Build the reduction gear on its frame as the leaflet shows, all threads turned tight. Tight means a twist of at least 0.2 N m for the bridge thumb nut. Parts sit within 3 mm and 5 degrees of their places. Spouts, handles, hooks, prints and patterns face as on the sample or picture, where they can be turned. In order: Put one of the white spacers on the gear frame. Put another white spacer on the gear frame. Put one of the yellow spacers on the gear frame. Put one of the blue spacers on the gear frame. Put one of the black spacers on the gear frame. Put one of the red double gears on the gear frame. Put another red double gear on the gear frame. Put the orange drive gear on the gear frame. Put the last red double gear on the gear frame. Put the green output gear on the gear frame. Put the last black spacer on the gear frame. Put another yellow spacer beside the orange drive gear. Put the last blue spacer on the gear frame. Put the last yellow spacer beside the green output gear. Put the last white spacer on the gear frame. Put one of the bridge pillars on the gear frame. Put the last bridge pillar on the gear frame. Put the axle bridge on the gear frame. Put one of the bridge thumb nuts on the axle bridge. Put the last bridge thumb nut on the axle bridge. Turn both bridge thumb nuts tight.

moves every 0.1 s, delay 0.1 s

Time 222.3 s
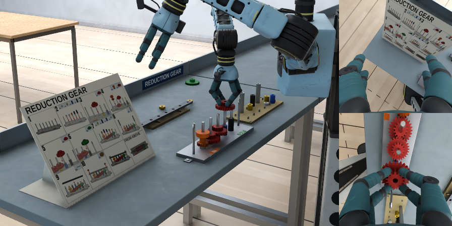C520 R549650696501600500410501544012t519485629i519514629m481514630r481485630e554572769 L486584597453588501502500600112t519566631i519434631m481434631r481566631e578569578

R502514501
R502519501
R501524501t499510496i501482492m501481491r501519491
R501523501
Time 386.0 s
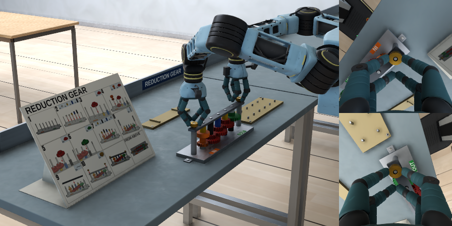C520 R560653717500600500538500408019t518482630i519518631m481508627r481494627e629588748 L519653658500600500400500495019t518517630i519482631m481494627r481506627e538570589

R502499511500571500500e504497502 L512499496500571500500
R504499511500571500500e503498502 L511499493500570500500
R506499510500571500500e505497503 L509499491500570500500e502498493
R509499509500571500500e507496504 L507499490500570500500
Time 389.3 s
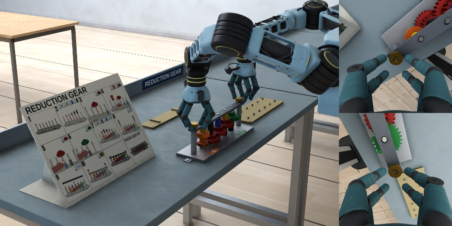C520 R567653722500600500431500572033t518475631i519525631m481522631r481478630e637583752 L521653649500600500591500542033t519525631i519476631m481478631r481522631e540568581

R491500504500428500500e493506497 L509499508500430500500m500499500r500501500e503490515
R490499501500429500500e491506496 L506499510500430500500m500499500r500501500e500496513
R490499500500429500500e490506496 L504499510500430500500e497503511
R490499497500429501500e490506495 L501500510500429500500e496504511
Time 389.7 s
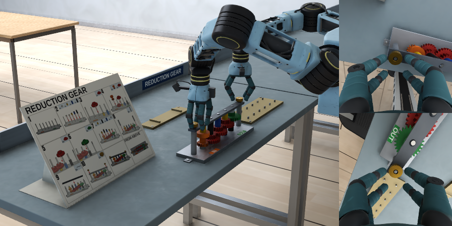C520 R564654723500600500400500493033t518476631i519525631m481523631r481476631e634585751 L524653652500600500526500596032t519524631i519476631m481476631r481524631e542564585

R491500494500429500500e490506495 L500500510500429500500e496505511
R493500492500429500500e490505495 L497499510500429500500e497504511
R494499490500429500500e491504495 L495499510500430500500e498502512
R496499490500429501500e493504496 L493499508500430501500e498504509
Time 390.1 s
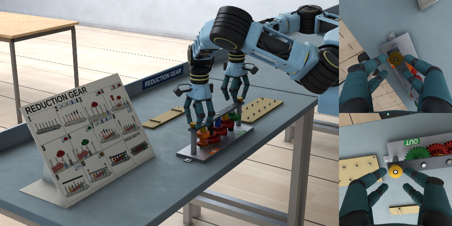C520 R560654721500600500442500419033t518476631i519525631m481523631r481476631e631587749 L523653656500600500443500582032t519524631i519476631m481476631r481524631e540565588

R499499489500429501500e494504497 L492500505500430501500e499502509
R502500488500429500500e496504498 L491500503500429500500e497505505
R504499488500429500500e497503498 L490499501500429500500e498502505
R506500490500429500500e499503500 L490499498500430500500e498503502
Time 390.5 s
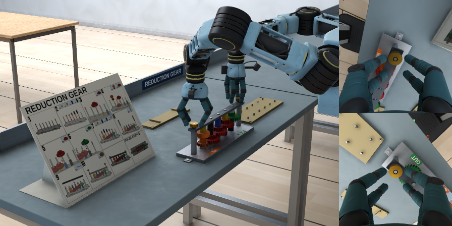C520 R560653717500600500525500403033t518476631i519525631m481523631r481476631e629588748 L520654658500600500400500510032t519524631i519476631m481476631r481524631e540566591

R508500491500429500500m500501500e501503501 L491499496500430501500e499503500
R510500493500429500500e503503503 L492499494500430501500e501500499
R511499495500429500500e505503504 L493499492500430501500e500501497
R512499497500429500500e506503505 L495499491500430500500e500500496
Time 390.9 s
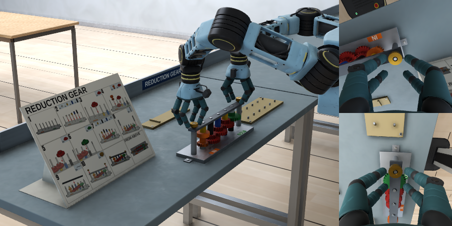C520 R562654714500600500591500457033t518476631i519525631m481524631r481476631e630589749 L516653656500600500428500430032t519524631i519476631m481476631r481524631e540566591

R512499499500433500500e507502505 L497499490500433500500e501498496
R509500500500453500500 L499500493500453500500
hold
L501499499
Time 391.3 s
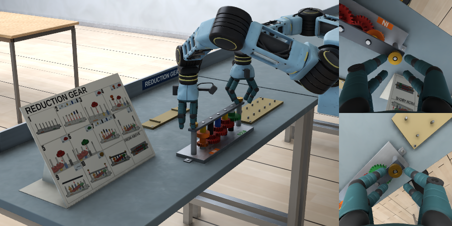C520 R565654714500600500596500528033t518476631i519525631m481524631r481476631e632590750 L515654654500600500491500400032t519524631i519476631m481476631r481524631e540565589

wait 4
R501499499
hold
hold
hold
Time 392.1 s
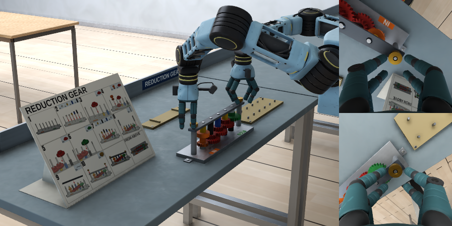C520 R565653714500600500595500530033t518476631i519525631m481524631r481476631e632590750 L515653653500600500493500400032t519524631i519476631m481476631r481524631e540565589

R501499500499501500500t500505500i500495500m500496500r500505500 Lt500495500i500505500m500505500r500495500
R501499500499502500500 L502500501501502501500
Rt500505500i500495500m500496500r500505500 Li500505500m500505500r500495500
R501500500500505500500t500505500i500495500m500496500r500505500 L501499501500505500500t500495500i500505500m500505500r500495500
R497500500500525500500i500495500m500496500 L502499503500524500500t500499500i500502500m500502500r500498500
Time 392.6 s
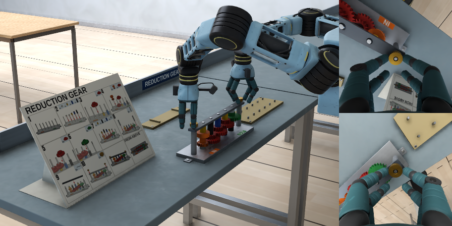C520 R565653714500600499596500528024t518480631i519520631m481521631r481481631e632590750 L515654654499600500492500400023t519520631i519480631m481480631r481520631e540565589

R493500500500548500500t500501500i500499500m500496500 L504499507500547500500t500496499i500507498m500506498r500494498
R491500501500564500500t500504498i500495498m500497499r500504498e492498494 L506500509500563500500t500493497i500513495m500511496r500489496e495510503
R491500503500569500500t500508497i500489496m500492497r500509497e492496494 L508500509499569500500t500491497i500515494m500512495r500488495e494512502
R492499505500570500500t500511496i500484494m500488495r500513495e494496495 L510499507500570500500t500490497i500516494m500511496r500489496e495512500
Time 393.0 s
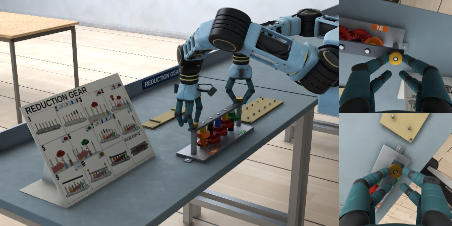C520 R563654714500600499598500482021t518482631i519519632m481517631r481484631e631590749 L516654656500600500448500414020t519519631i519482631m481486630r481514630e540567590

R493499507500571500500e495498496 L511499505500571500500m500506498e496510499
R495499509500571500500i500484494r500507497e497498497 L512499502500570500500r500496499e497508497
R497499510500571500500e498498498 L512499500500570500500e497507496
R499499510500571499500m500497499e500498500 L512499498500570500500e498506494
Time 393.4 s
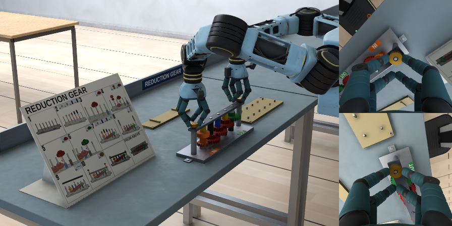C520 R560654716500600499550499413019t518483631i519518631m481508627r481494627e629589748 L519654658500600500401500484019t519518631i519482631m481493627r481506627e538570589

R501499511500571499500e502498501 L512499496500571500500e498508493
R504499510500571500500e504497502 L511499494500571500500e499505493
R506499510501571500500e505497503 L509499491500570500500e501500493
R508499508501571500500e507497504 L507499490500570500500
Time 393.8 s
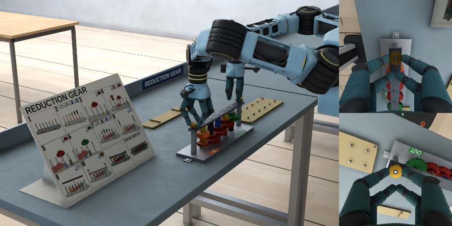C520 R560654720500600499465499406019t518483631i519518631m481508627r481494627e630588749 L523654657500600500424500565019t519518631i519482631m481493627r481506627e538573586

R510499507500571499500e507497504 L505499489500570500500e502498492
R511499504500571500500e508496504 L502500488500571500500e502498492
R512499503500571500500e508495504 L500500488500570501500
R512499500500571500500e507495503 L498499489500570501500e502498494
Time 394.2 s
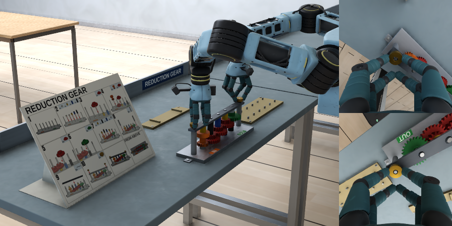C520 R562654723500600500406500466019t518483631i519518631m481508627r481494627e633586750 L524654653500600500500500600019t519518631i519483631m481493627r481506627e538572582

R512499498500571499500e506495502 L495499490500570500500e502498494
R511499495499571500500e505495502 L493499492499571500500e501499499
R510499493500571500500e503495501 L492499493500571500500e501499499
R508499491500571500500e501494500 L491499496500571500500e500501500
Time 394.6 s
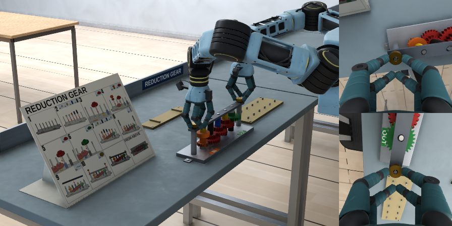C520 R566654722500600500414500551019t518483631i519518631m481508627r481494627e636584752 L523654650500600500576500565019t519518631i519483631m481493627r481506627e539571580

R507499490500571500500e499494498 L490499498500570500500e499502500
R504499489500571500500e497494497 L490500500500570501500e499499506
R502499489499571500500e495494496 L490499503500570501500e498501507
R500499489499571500500e493494494 L491499505500571501500e496505508
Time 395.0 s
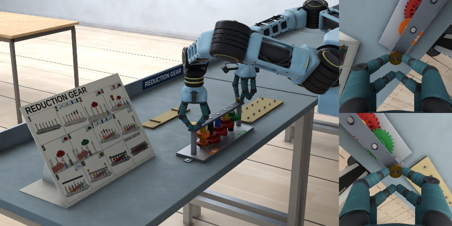C520 R569654719500600500483500599019t518483631i519518631m481508627r481494627e636582751 L519654649500600500599500484019t519518631i519483631m481493627r481506627e539572580

R498499490500567500500e492494494 L493499506500567500500
R498499493500547500500 L496500505500547500500
hold
hold
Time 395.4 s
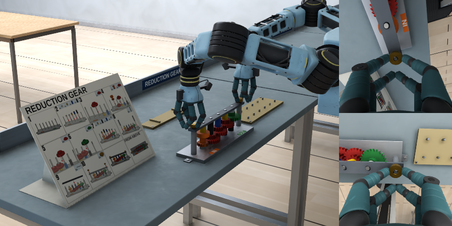C520 R568654716500600500558500581019t518483631i519518631m481508627r481494627e634580750 L516654651500600500558500419019t519518631i519483631m481493627r481506627e538573581

R501499500500501500500 L501499500
hold
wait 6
R502499500500499500500t500505498i500492497m500498499r500502499 L501499500500499500500t500495498i500508497m500502499r500498499
R502499501500493500500t500499500i500499500m500499500r500499500 L502499500500494500500t500499500i500499500m500499500r500499500
